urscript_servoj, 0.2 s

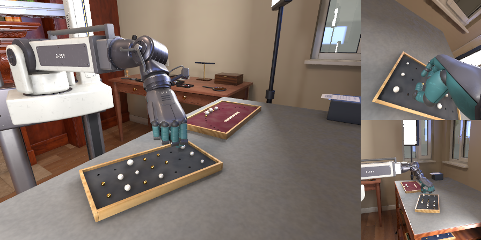R joints -24 92 22 -20 -64 40, 608 200 48, -6 3 -100, 98 -21 -7, 5, tips 17 30 104, 18 65 105, 6 36 86, -8 31 79, -18 32 70. Torso joints 601. Camera 998 -50 282, -77 53 -34, 57 82 -2
servoj([-0.4109, 1.5974, 0.022, -0.3438, -1.1251, 0.7019])
rq_move(240)
set_thumb([0.017, 0.030, 0.104])
set_index([0.018, 0.065, 0.105])
set_middle([0.006, 0.036, 0.086])
set_ring([-0.008, 0.031, 0.079])
set_little([-0.018, 0.032, 0.070])
set_torso([0.601])

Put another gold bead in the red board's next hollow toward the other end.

servoj([-0.3832, 1.5748, 0.025, -0.3993, -1.1368, 0.7877])
set_middle([0.006, 0.036, 0.087])
set_ring([-0.008, 0.031, 0.077])
set_little([-0.018, 0.033, 0.071])
